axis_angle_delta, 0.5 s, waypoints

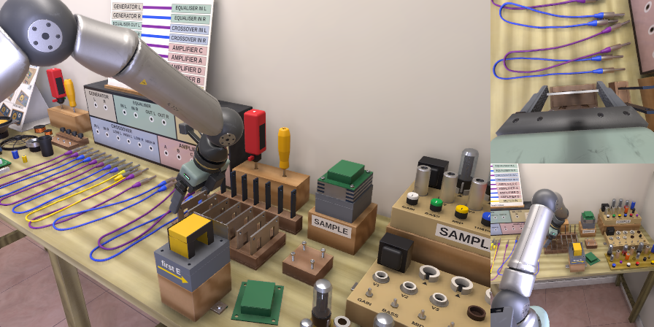R 613 -102 69, 0 50 -87, 100 0 0, 95. Camera 22 -727 539, 72 56 -41, 61 -79 -3

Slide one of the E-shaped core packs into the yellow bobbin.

position: 0.0 0.0 2.5; gripper: 8.5
